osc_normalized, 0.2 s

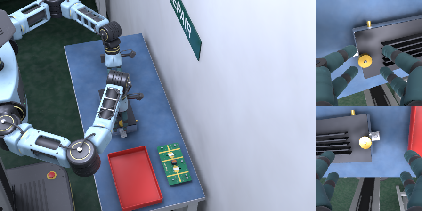R 450 -123 936, 0 13 -99, -9 -99 -13, 99, tips 19 -57 131, 19 58 132, -19 58 132, -19 -58 132. L 483 89 898, 0 -26 -97, -14 -96 26, 35, tips 19 26 131, 19 -26 131, -19 -26 131, -19 25 131. Base. Camera 254 -1244 2349, 19 61 -77, 96 -26 3

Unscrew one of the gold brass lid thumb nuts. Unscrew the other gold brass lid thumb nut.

[-0.003, 0.035, -0.054, 0.076, 0.007, 0.001, -0.44, 0.000, 0.045, 0.001, 0.000, -0.040, 0.002, 0.000, -0.040, 0.002, 0.000, 0.040, 0.002, 0.000, 0.000, 0.000, 0.000, 0.000, 0.000, 0.37, 0.000, 0.000, 0.000, 0.000, 0.000, 0.000, 0.000, 0.000, 0.000, 0.000, 0.000, 0.000, 0.000, 0.000, 0.000]
